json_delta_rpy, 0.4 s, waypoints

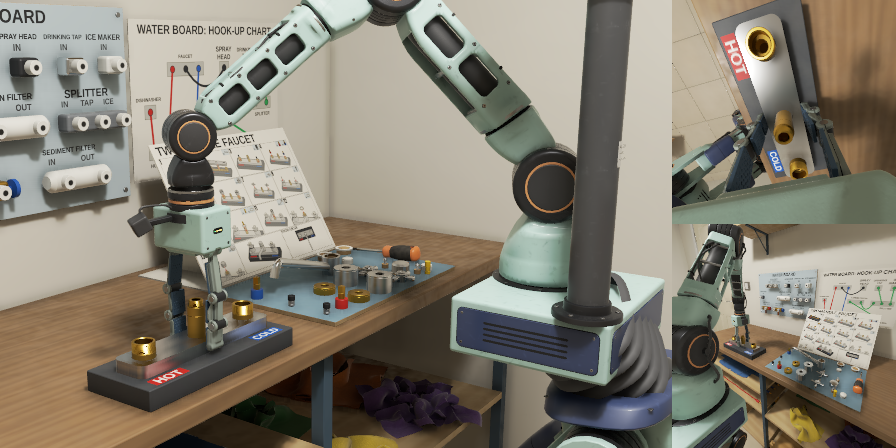R 416 338 57, -1 0 -100, 100 1 -1, 57. Base. Camera -403 1182 467, 55 -81 -21, -82 -57 1

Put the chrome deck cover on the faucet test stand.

{"arm": {"position": {"x": -0.4, "y": -0.3, "z": 0.3}, "rotation": {"roll": 0.1, "pitch": -0.3, "yaw": -0.3}, "grip": 0.51}, "base": {"forward": -0.2, "left": -0.2, "turn_left": 0.0}}
